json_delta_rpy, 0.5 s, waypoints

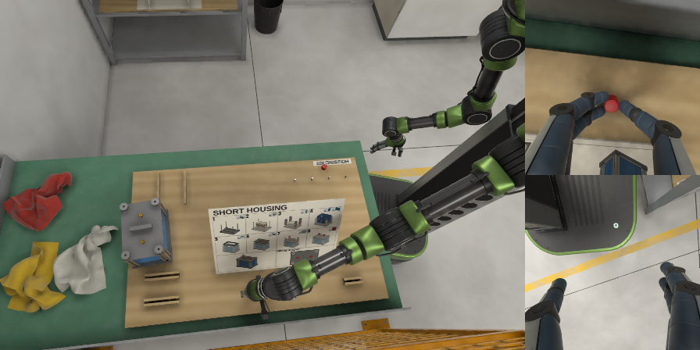R 129 -221 549, 0 0 -100, 100 0 0, 126, tips 0 -75 146, 12 74 147, -12 74 147. L 688 624 872, 0 0 -100, 96 29 0, 15, tips 0 17 145, 12 -14 147, -12 -17 146. Base. Camera 733 736 2075, 1 -42 -91, -98 -17 7

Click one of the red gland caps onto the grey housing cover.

{"right": {"rotation": {"roll": 0.1, "pitch": 0.0, "yaw": 0.0}, "thumb": {"thumb_x": 0.0, "thumb_y": 0.1, "thumb_z": 0.0}, "index": {"index_x": 0.0, "index_y": -0.1, "index_z": 0.0}, "middle": {"middle_x": 0.0, "middle_y": -0.1, "middle_z": 0.0}}, "left": {"position": {"x": -0.1, "y": 0.0, "z": -0.1}, "grip": 0.00, "thumb": {"thumb_x": 0.0, "thumb_y": -4.5, "thumb_z": -1.2}, "index": {"index_x": 0.0, "index_y": 4.6, "index_z": -0.7}, "middle": {"middle_x": 0.0, "middle_y": 3.5, "middle_z": -0.2}}, "base": {"forward": 0.0, "left": 0.2, "turn_left": 0.0}}
